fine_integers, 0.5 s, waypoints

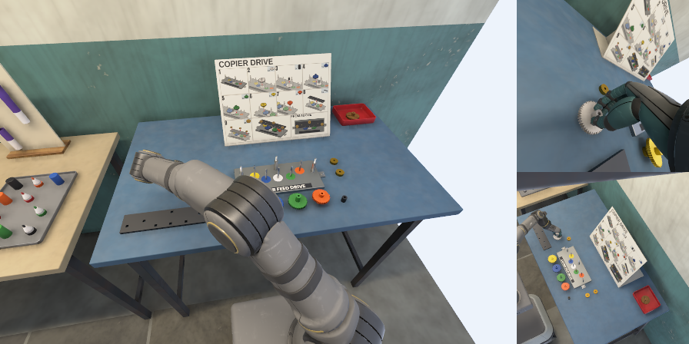R 505 259 22, 1 -5 -100, 71 -70 5, 9, tips 13 29 105, 20 51 106, 5 50 106. Base. Head -9 47. Camera 19 147 574, 68 -11 -73, -16 -99 0
50504,25851,2228,28537,11853,-89,895,1271,2866,10527,2037,5092,10575,488,4950,10573,0,0,0,-1609,8140

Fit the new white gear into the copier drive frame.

50538,25497,5542,28542,11851,-89,0,1376,3789,10237,1918,4702,10403,487,4573,10406,-8,5,0,-1611,8139
